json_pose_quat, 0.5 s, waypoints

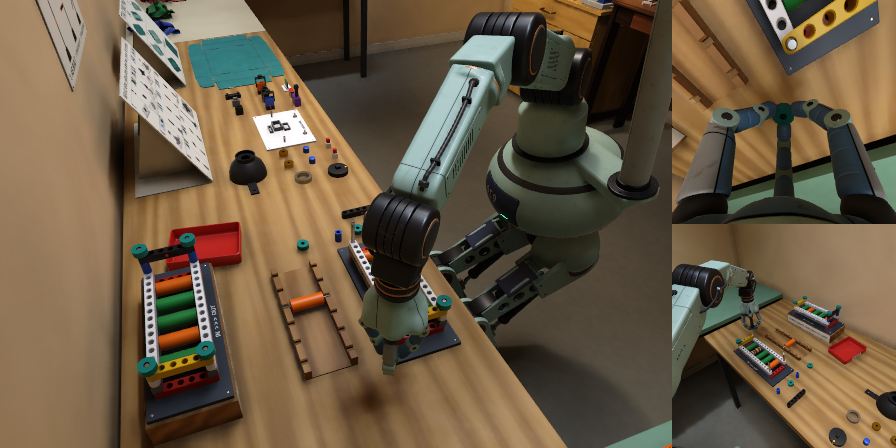R 474 433 65, 0 0 -100, -56 83 0, 19, tips 0 -18 146, 15 8 147, -15 8 146. Base. Camera 647 838 683, -17 -75 -64, -97 25 -3
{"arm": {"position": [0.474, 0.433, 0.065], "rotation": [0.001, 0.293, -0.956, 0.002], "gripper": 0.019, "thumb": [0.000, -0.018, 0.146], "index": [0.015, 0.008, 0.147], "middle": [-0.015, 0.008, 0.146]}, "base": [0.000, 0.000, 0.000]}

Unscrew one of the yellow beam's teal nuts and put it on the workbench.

{"arm": {"position": [0.486, 0.455, 0.014], "rotation": [-0.001, 0.039, -0.999, -0.001], "gripper": 0.004, "thumb": [0.000, -0.003, 0.139], "index": [-0.004, -0.005, 0.135], "middle": [0.003, -0.003, 0.136]}}
